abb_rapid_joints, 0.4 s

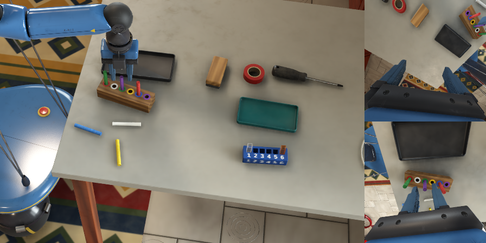R joints -22 16 77 0 -93 96, 501 -46 102, 0 0 -100, 96 28 0, 34. L joints 0 30 85 0 -114 123, 601 215 271, 2 0 -100, -84 -54 -1, 94. Torso joints 819. Camera 913 -1014 1424, -13 54 -83, 96 29 4
T_ROB_R: MoveAbsJ [-22.0,15.9,76.6,-0.1,-92.5,95.6], vmax, fine, tool0;
T_ROB_R: g_MoveTo 34.1;
T_ROB_L: MoveAbsJ [0.0,30.0,85.5,0.3,-114.2,122.7], vmax, fine, tool0;
T_ROB_L: g_MoveTo 94.0;
Set_torso [818.8];

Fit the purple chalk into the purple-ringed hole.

T_ROB_R: MoveAbsJ [-22.0,16.9,67.9,-0.1,-84.9,95.6], vmax, fine, tool0;
T_ROB_R: g_MoveTo 7.1;
